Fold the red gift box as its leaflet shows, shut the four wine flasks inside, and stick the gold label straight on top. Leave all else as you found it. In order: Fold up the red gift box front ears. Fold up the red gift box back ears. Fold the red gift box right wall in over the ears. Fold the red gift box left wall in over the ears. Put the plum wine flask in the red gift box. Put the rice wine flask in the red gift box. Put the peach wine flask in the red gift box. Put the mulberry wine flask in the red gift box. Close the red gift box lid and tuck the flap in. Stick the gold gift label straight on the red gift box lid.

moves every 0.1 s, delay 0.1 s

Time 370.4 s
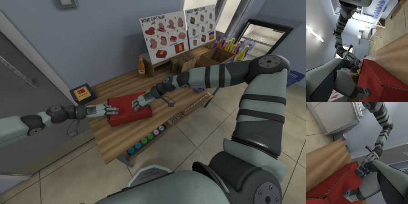C552 R483615329466592518414477455048t513508605i517568605m503569605r490568602e578545309 L444614318537580547410544495053t513491605i519426605m505426605r492466556e383545245

R499497518492520493500t500510500i500489500m500489500r500489500 L476503512500479484500t500494499i500502500m500502500
R499497517492520493500t500510500i500489500m500489500r500489500 L477503511500480484500t501479495i500508499m500508498r500500498
R499497516493520494500t500510500i500495500m500494500r500495500 L477502510501480484500t500499500i500502500m500502500r500501500
R499497517493520494500t500510500i500495500m500494500r500495500 L477502510501479484500t500497500i500504500m500504500r500500501
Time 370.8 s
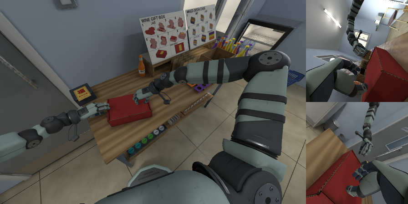C552 R483614337481597514403483485023t513520605i517554605m503555606r490555602e575542309 L434615323539572557428563470029t513477603i519435605m505435604r492466555e377556237

R500498517492521493500t500505500i500497500 L478502510500479484500t500510502m500500501r500500501
R499497518492520493500t500502499i500498499m500499499 L478503511500479484500
R499497518492520494500t501510497i500493498m500496499 L478503511501479484500
R500497518492520494500t500502500i500499500m500499500 L478502511501479484500t500502500
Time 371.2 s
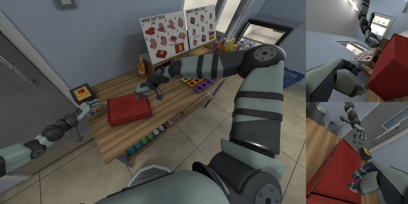C552 R483613344493600507401492515012t513527605i517551605m503551605r490552602e569539309 L424616329535564569457576452035t513484604i519437605m505436605r492466556e374565234

R500498517493520493500i500501501 L479502510501480484500
R500498517493520493500 L479502510500480484500
R499498517493520494500 L479502511500479484500
R500498514494517495500t500499500e481501504 L479501512501479484500
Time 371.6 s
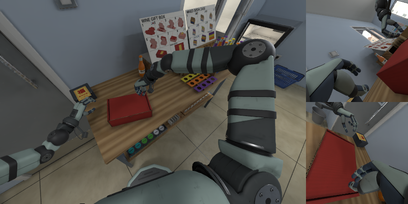C552 R483613352503600496410505544009t513529605i517550605m503550605r490551602e561536310 L414617334527556578492582444036t513485604i519437605m505436605r492466556e374572235

R501498510495512496500 L480502511501479484500
R501499505497506498500 L480501511500480484500
L479502512500480484500
L479506516500484488500
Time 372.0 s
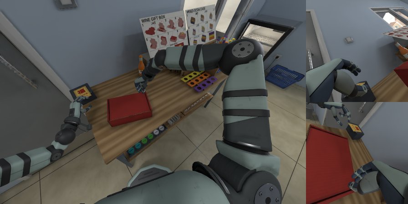C552 R483612355507599489418512556010t513528605i517551606m503550605r490551602e555536311 L405618339515552584528580446036t513485604i519437605m505436605r492466556e375577240

L478513520500490493500
L483511517
L492506508
R501499499
